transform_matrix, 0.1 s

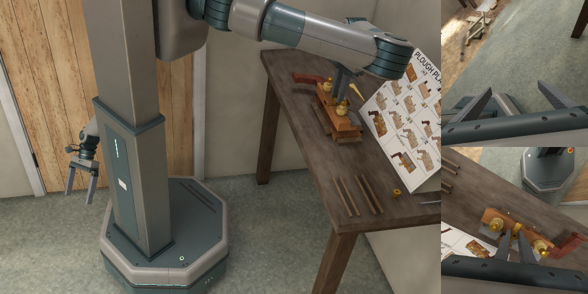R 469 -415 917, 0 0 -100, 26 97 0, 20. L -256 251 392, -56 -31 -77, -17 95 -26, 128. Base. Camera -753 -1030 1845, 53 51 -67, 71 -70 3
right matrix: -0.967 0.256 -0.001 0.469 0.256 0.967 0.004 -0.415 0.002 0.004 -1.000 0.917; gripper: 0.020
left matrix: -0.813 -0.171 -0.557 -0.256 0.012 0.951 -0.308 0.251 0.582 -0.257 -0.771 0.392; gripper: 0.128
base: 0.000 0.000 0.000

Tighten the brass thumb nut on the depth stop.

right matrix: -0.625 0.781 0.001 0.469 0.781 0.625 0.005 -0.415 0.003 0.003 -1.000 0.917; gripper: 0.000
left matrix: -0.813 -0.171 -0.557 -0.256 0.012 0.951 -0.309 0.252 0.582 -0.257 -0.771 0.392
